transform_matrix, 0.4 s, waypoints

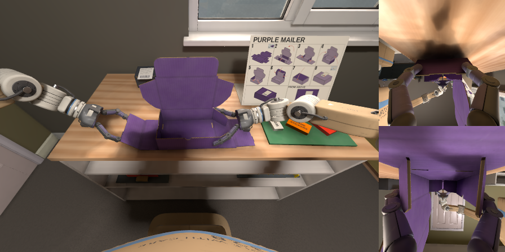R 465 -93 49, 1 93 -38, -100 1 0, 126, tips 0 -86 139, 0 84 140. L 454 252 48, 3 -74 -67, 100 4 0, 83, tips 0 50 146, 0 -50 146. Base. Head 0 50. Camera 111 0 473, 64 0 -77, 0 -100 0
right matrix: -0.007 -1.000 0.011 0.465 -0.376 0.013 0.927 -0.093 -0.927 0.003 -0.376 0.049; gripper: 0.126; thumb: 0.000 -0.086 0.139; index: 0.000 0.084 0.140
left matrix: -0.024 0.999 0.028 0.454 0.667 0.037 -0.744 0.252 -0.745 0.001 -0.668 0.048; gripper: 0.083; thumb: 0.000 0.050 0.146; index: 0.000 -0.050 0.146
base: 0.000 0.000 0.000
head: -0.001 0.873

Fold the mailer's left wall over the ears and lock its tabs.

right matrix: -0.006 -1.000 0.010 0.465 -0.376 0.012 0.927 -0.093 -0.927 0.002 -0.376 0.049; thumb: 0.000 -0.079 0.142; index: 0.000 0.074 0.144
left matrix: -0.020 0.999 0.030 0.454 0.659 0.036 -0.751 0.248 -0.752 0.004 -0.659 0.052; thumb: 0.000 0.050 0.147; index: 0.000 -0.050 0.147
head: -0.004 0.872
